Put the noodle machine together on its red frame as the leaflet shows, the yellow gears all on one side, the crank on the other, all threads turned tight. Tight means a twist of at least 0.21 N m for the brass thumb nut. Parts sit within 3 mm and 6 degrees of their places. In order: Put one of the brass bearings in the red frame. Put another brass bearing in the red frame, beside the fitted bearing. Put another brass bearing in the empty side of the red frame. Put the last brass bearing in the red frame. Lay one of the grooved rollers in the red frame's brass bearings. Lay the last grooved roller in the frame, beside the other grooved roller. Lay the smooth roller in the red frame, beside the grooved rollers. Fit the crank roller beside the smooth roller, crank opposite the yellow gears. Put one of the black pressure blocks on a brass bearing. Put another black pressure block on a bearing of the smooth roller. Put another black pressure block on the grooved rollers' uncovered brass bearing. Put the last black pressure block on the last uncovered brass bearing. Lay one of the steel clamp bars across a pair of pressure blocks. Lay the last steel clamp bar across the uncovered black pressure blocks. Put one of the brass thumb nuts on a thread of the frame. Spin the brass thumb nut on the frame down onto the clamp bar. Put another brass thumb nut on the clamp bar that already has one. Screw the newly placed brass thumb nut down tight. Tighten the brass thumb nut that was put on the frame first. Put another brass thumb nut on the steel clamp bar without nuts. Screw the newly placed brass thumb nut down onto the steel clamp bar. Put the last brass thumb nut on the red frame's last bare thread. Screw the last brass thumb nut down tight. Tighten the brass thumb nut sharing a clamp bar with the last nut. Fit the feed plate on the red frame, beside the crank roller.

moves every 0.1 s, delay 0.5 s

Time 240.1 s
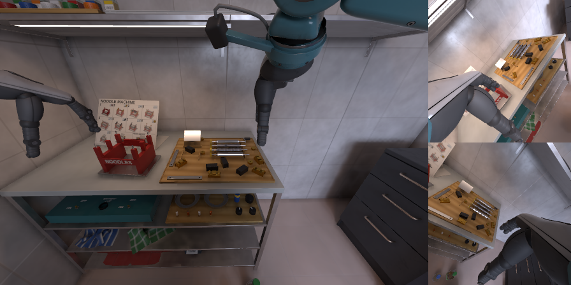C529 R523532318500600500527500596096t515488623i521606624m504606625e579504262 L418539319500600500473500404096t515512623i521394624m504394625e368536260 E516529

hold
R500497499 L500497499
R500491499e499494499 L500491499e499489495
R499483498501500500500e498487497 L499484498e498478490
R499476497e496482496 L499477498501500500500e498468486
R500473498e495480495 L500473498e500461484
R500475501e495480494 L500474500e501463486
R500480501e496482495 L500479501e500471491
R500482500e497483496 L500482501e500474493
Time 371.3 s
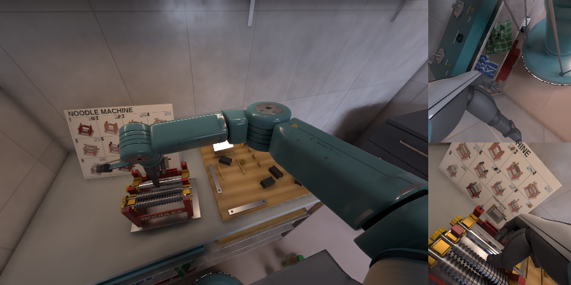C544 R452606316503598478481522596040t515518624i521569625m504575625e528552315 L422691192486589456506457410096t515512623i521394624m504394625e434583145 E483543

R543504531502499500500e546500502
R544508531502499500500e546501499
R544509531502499500500e543503497
R544511531502499500500e542505494
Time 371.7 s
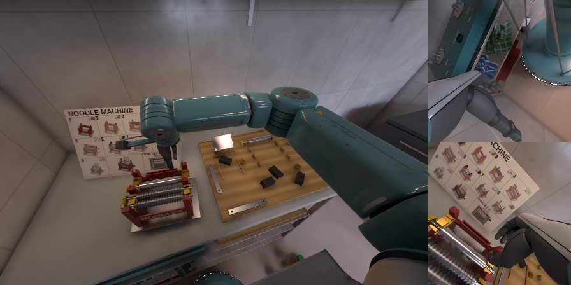C544 R465596326503598482480519596035t515521624i521571625m504571625e542546319 L422691192486589456506457410096t515512623i521394624m504394625e434583145 E483543

R544510531503499501500e542505491
R544509531503498501500e537504490
R544510530502499500500e534504489
R543510531502499500500e531503488
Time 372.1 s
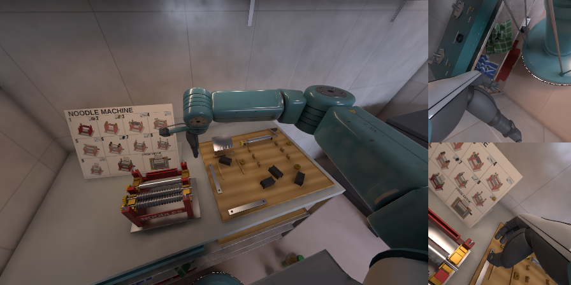C544 R483597339502599485478515596034t515522624i521571625m504571625e561546320 L422691192486589456506457410096t515512623i521394624m504394625e434583145 E483543

R544510531503499500500e529504487
R544510531503499501500e526504487
R544510531502499501500e522503488
R544510531502499500500e517503490
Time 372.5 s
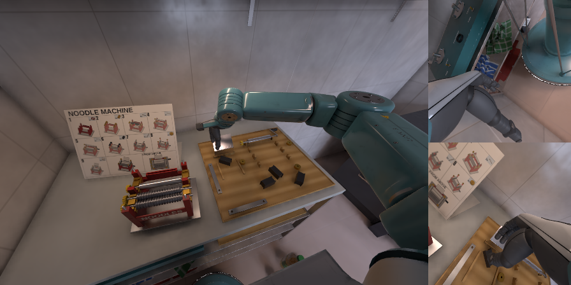C544 R502602353502599488476512596034t515522624i521571625m504571625e579548317 L422691192486589456506457410096t515512623i521394624m504394625e434583145 E483543

R544511531503499500500e515502491
R544512531503499501500
R543512531503499501500
R542514530503499500500
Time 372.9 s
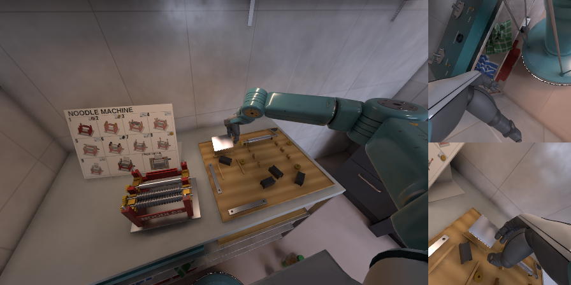C544 R521606366501600492474508596034t515522624i521571625m504571625e591550312 L422691192486589456506457410096t515512623i521394624m504394625e434583145 E483543

R542516529503499500500
R537517526
R531516522502499500500
R521513515
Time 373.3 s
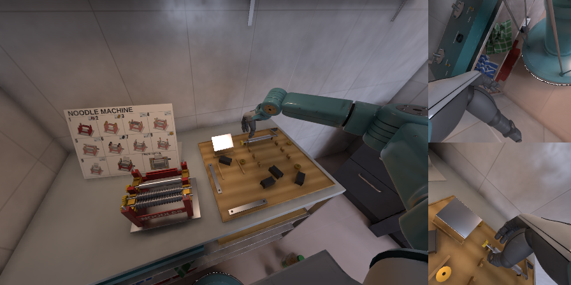C544 R540610380501600495473505596034t515522624i521571625m504571625e598551308 L422690192486589456506457410096t515512623i521394624m504394625e434583144 E483544

R512509509502500500500
R505505503
R501501501
hold
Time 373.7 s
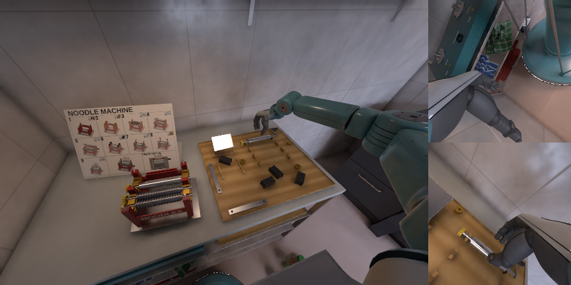C544 R558617392500600498471502596034t515522624i521571625m504571625e598554307 L422690192486589456506457410096t515512623i521394624m504394625e434582144 E483543

hold
R500504500
R500510500
R499518500
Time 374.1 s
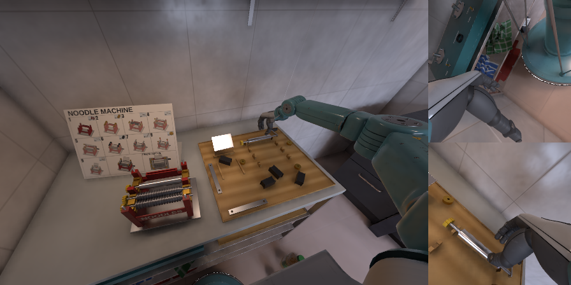C544 R564621397500600500471500596034t515522624i521571625m504571625e596557308 L422690192486589456506457410096t515512623i521394624m504394625e434582144 E483543

R499524500
R500524500
R500521500e492507502
R500514500
R500508500500500500500
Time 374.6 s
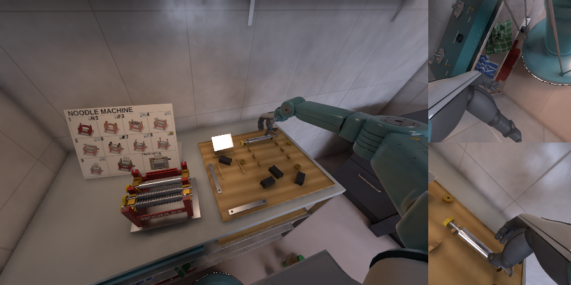C544 R564622397500600500471500596034t515522624i521571625m504571625e596558308 L422690192486589456506457410096t515512623i521394624m504394625e434582144 E483543

hold
hold
Rt500502500i500497500m500498500
Rt500508500i500491500m500492500
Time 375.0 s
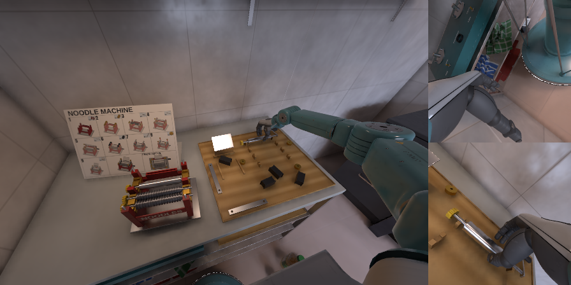C544 R564633397500600500471500596034t515522624i521571625m504571625e592562309 L422691192486589456506457410096t515512623i521394624m504394625e434583144 E483544

Rt500512500i500488500m500489500
Rt500512500i500492500m500489500
Rt500501499i499498499m501500500
Rt501511496i499492497m501498498
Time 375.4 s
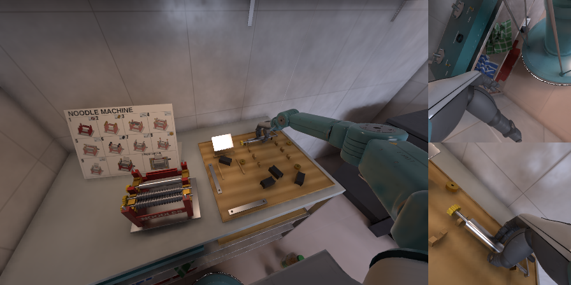C544 R564635397500600500471500596034t515522624i521571625m504571625e591563309 L422691192486589456506457410096t515512623i521394624m504394625e434583145 E483543

Rt502521493i499486495m500495497
Rt503528490i499481493m500491496
hold
Rt503527490i499481493
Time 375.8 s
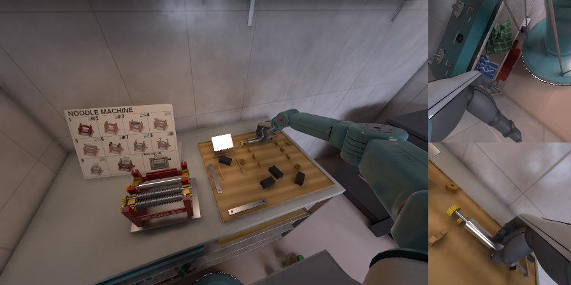C544 R564635397500600500471500596021t515527625i522563626m504564626e591563309 L422691192486589456506457410096t515512623i521394624m504394625e434583145 E483543

hold
hold
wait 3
R500498500
hold
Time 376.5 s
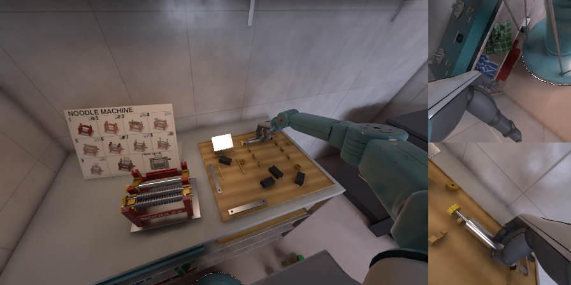C544 R564635397500600500471500596019t515529624i522562626m504563625e591563309 L422691192486589456506457410096t515512623i521394624m504394625e434583144 E483543

hold
R500496500
R500493500
R500486500
R499478499
R496467496
R493461492499500500500
R487457486
R482458480498501500500
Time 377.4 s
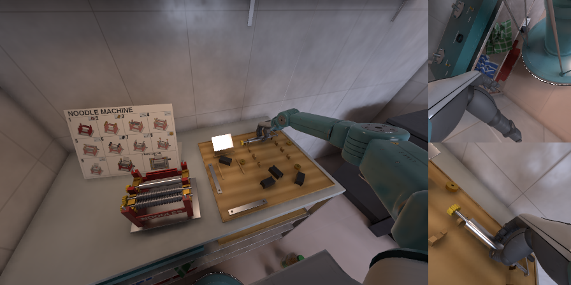C544 R564634396500600500471500596019t515529624i522562626m504563625e592563309 L422691192486589456506456410096t515512623i521394624m504394625e434583144 E483543

R477463473498501500500
R472470468497501500500e511484494
R467477465e507488496
R463482463497501500500e502492499
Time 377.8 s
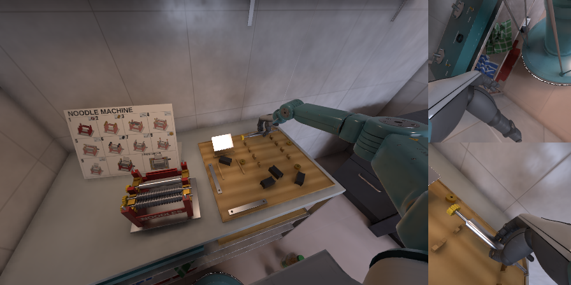C544 R563625395500600500471500596019t515529624i522563626m504563625e597557307 L422691192486589456506456410096t515512623i521394624m504394625e434583144 E483543

R461486463496501500500e498494502
R460487464496500500500e493495506
R459488464496500500500e490495508
R458487465497501500500e485495511
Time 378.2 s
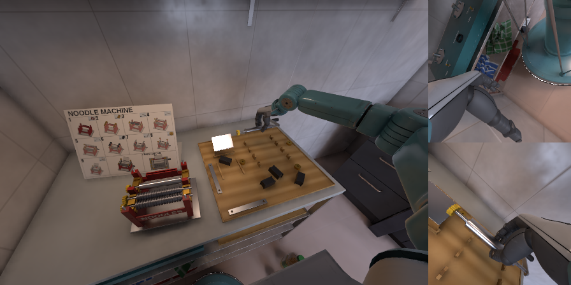C544 R553607384500600497472503596019t515529624i522563626m504564625e603550304 L422691192486589456506457410096t515512623i521394624m504394625e434583144 E483543

R457487467497501500500e480495514
R456487469497501500500e475495516
R456487470496501500500e470494517
R455487470496501500500e466494517
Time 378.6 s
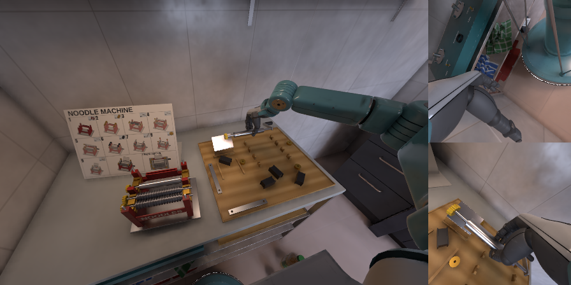C544 R537601368500600492473507596019t515529624i522563626m504564625e602547305 L422690192486589456506457410096t515512623i521394624m504394625e434583144 E483544

R454489471497501500500e463494516
R453491472497500500500e459494515
R453493474497500500500e456495513
R452494476497501500500e454497510
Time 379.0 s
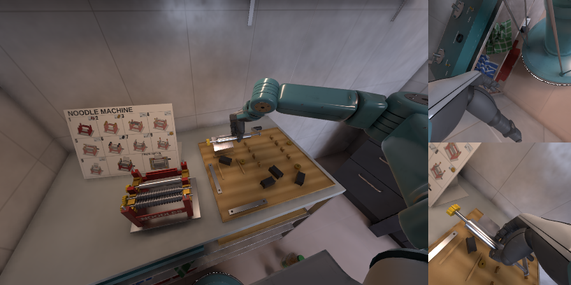C544 R519596354500599488475511596019t515529624i522563626m504564625e594545310 L422690192486589456506456410096t515512623i521394624m504394625e434583144 E483544

R450495477497501500500e450497507
R450497477497501500500e449497504
R450498479497501500500e447498500
R450497481497501500500e448499496
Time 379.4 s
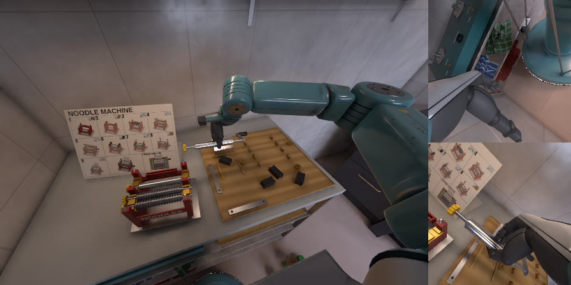C544 R499592341500599483476516596019t515529624i522563626m504564625e578543317 L422691192486589456506457410096t515512623i521394624m504394625e434583144 E483543

R454500483498501501500e454500494
R461505486498501501500e460502492
R472512491
R483518495
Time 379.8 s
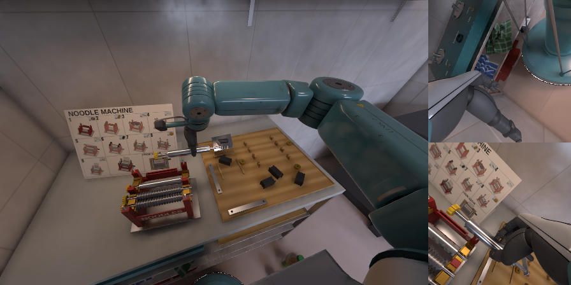C544 R478591331501598479477521595019t515530624i522563626m504564625e557542321 L422691192486589456506457410096t515512623i521394624m504394625e434583145 E483543

R493521498
R498520500
R500515500
R500508500
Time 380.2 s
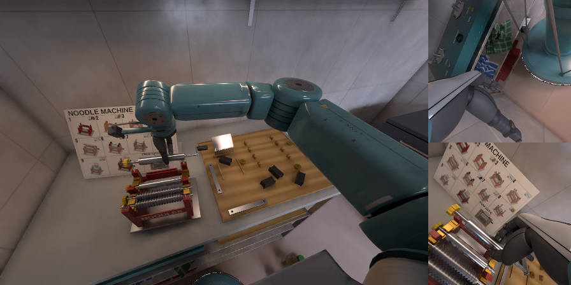C544 R458592323500597474479525595019t515530624i522563626m504564625e537542318 L422691192486589456506456410096t515512623i521394624m504394625e434583144 E483544

R500502500500500500500
hold
hold
hold
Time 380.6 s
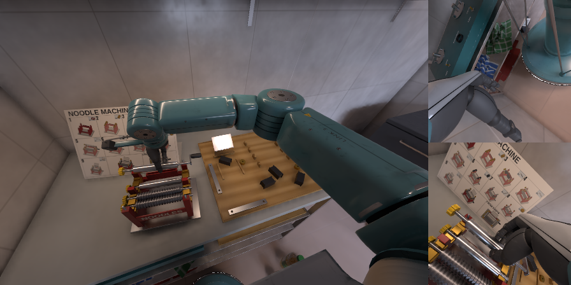C544 R454601322500597474479525594019t515530624i522563626m504564625e532547317 L422691192486589456506456410096t515512623i521394624m504394625e434583145 E483543

hold
R501504499501501496500
R501509499502502493500
R500511499t504526491i498480492m500490496
R500510500
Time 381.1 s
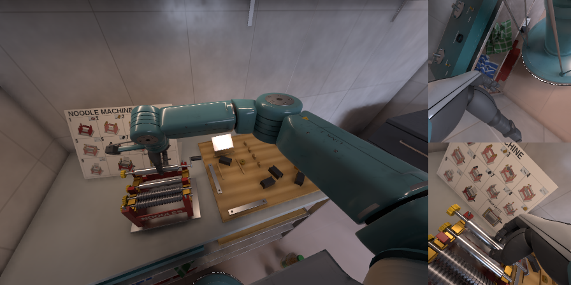C544 R453603322500597474479525594019t515530624i522563626m504564625e532549317 L422691192486589456506457410096t515512623i521394624m504394625e434583145 E483543

R501507500
R500504499
hold
hold
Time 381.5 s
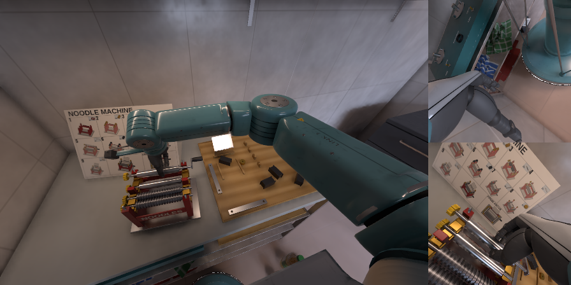C544 R454606322505597475482525595019t515530624i522563626m504564625e530549316 L422691192486589456506456410096t515512623i521394624m504394625e434583145 E483543

R500499500
hold
hold
hold
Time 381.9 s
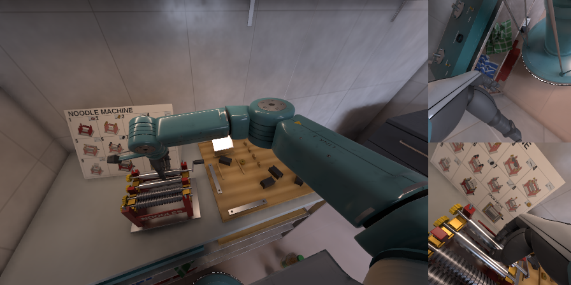C544 R454609322505597476482525595019t515529624i520563626m503563625e529551315 L422691192486589456506457410096t515512623i521394624m504394625e434583145 E483543

Rt502520493i500484494m501493497
Rt501515496i501487496m501495498
Rt501512497i501489497m500496498
Rt501509498i500491498
Rt501508498i499492497m500496498
Rt500507499i499493498m500497499
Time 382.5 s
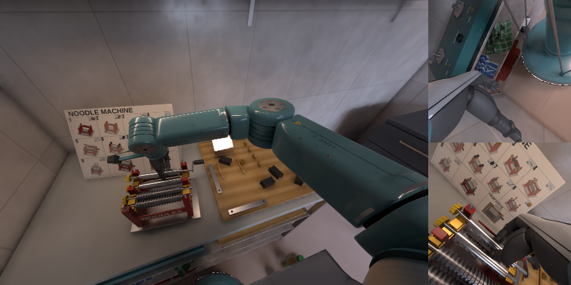C544 R454609322505597475482525595019t515529624i520563626m503563625e529551315 L422691192486589456506457410096t515512623i521394624m504394625e434583145 E483543

Rt500506499
Rt500505499i500494498
hold
R500502499t500503499i500497499m501499500
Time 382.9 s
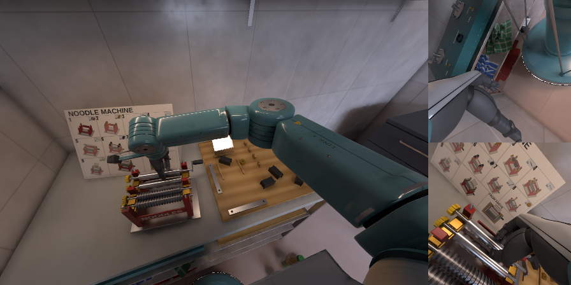C544 R454609322505597475482525595020t515529624i522563626m504564625e529551315 L422691192486589456506457410096t515512623i521394624m504394625e434583145 E483543

Rt500501500
Ri500499500
Rt500499500
Rt500498501i500504501m500500501
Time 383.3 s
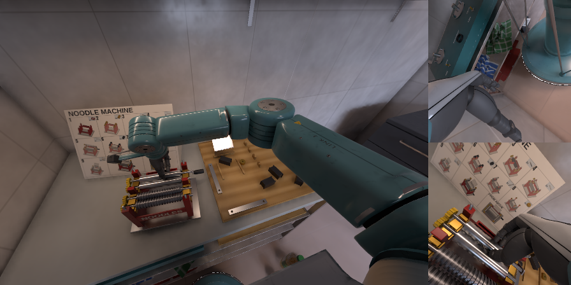C544 R454609322505597476482525595015t515531624i521560625m504563625e529551315 L422691192486589456506457410096t515512623i521394624m504394625e434583145 E483543

hold
Ri500505501
hold
Ri500501500
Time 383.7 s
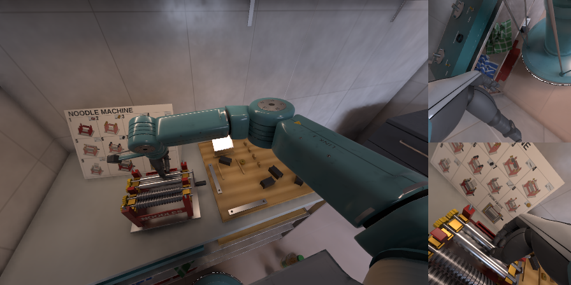C544 R454609322505597476482525595012t515534624i521558624m504562625e529551315 L422691192486589456506457410096t515512623i521394624m504394625e434583145 E483543

Rt500495500i500504500m499504499
Rt500493500i500505500m499507499
Rt500493500m499507499
Rt500494500i500504500m500503500
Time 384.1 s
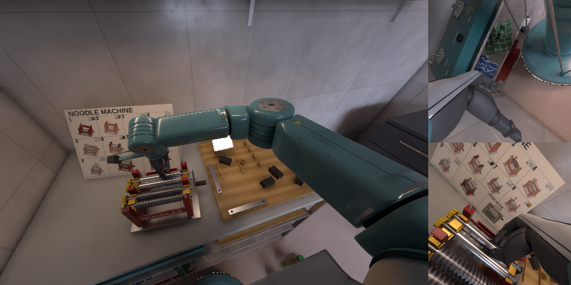C544 R454609322505597476482525595016t515532624i521562625m504563626e529551315 L422691192486589456506457410096t515512623i521394624m504394625e434583145 E483543

hold
Rt500499500
R500499501t500501500i500504501m501499501
R500497502
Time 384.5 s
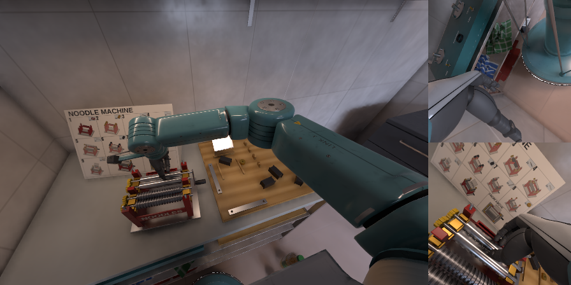C544 R454609322505597476482525595023t515529624i521566625m504566625e529551315 L422691192486589456506457410096t515512623i521394624m504394625e434583145 E483543

R501493503i500504501
R503487504i500501500e502490502
R508481506501499500500t500495500i500504500m500505500e507486504
R516476509501498500500i500503500e517485507
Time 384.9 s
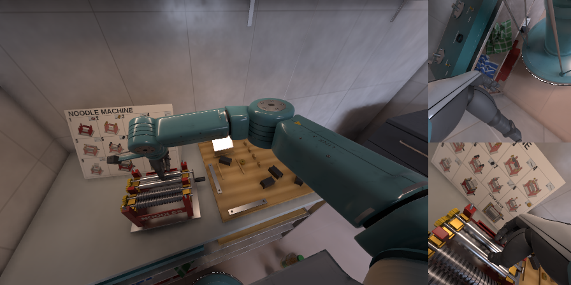C544 R454610321505597476482525595030t515523624i521567625m504569625e529551315 L422691192486589456506457410096t515512623i521394624m504394625e434583145 E483543

R527476511502498500500t500496500e528486509
R537480512502498501500e539489510
R544488513503497501500e546493508
R549497512503496500500e550498505
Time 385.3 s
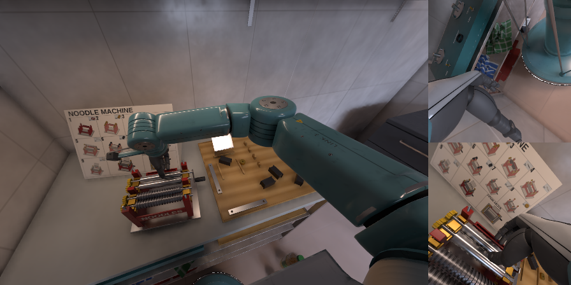C544 R454606322505597476482525595030t515524624i521571626m505569626e530549316 L422691192486589456506457410096t515512623i521394624m504394625e434583145 E483543

R550505511503496500500e553502502
R551511509503497501500e554505498
R551512508503497501500
R551513506503496501500
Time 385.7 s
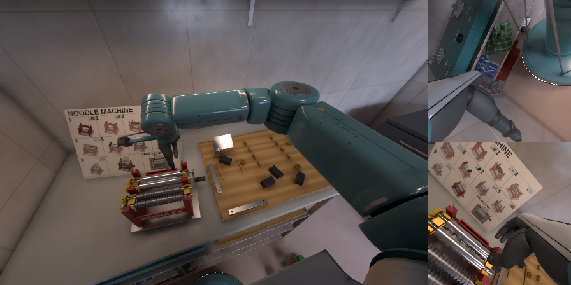C544 R465597327505598479479522595039t515520624i521574626m505573626e542543319 L422691192486589456506457410096t515512623i521394624m504394625e434583144 E483543

R551514503503496501500
R552513502503496501500
R552514500503496501500e552502474
R551514499503497501500e551502469
